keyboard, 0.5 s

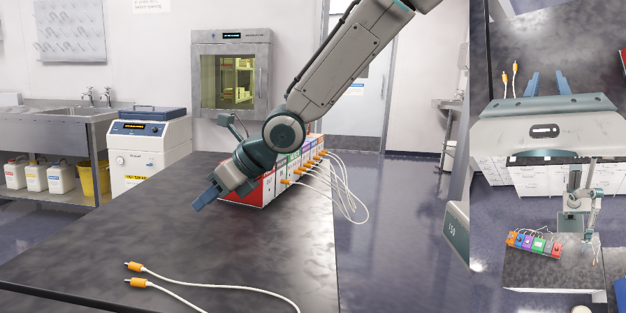R -58 244 621, -64 70 31, 44 0 90, 32. Base. Camera 1203, 0 24 97, 100 -1 0

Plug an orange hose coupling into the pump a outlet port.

> a75 f21 s76 i1 q1 j1
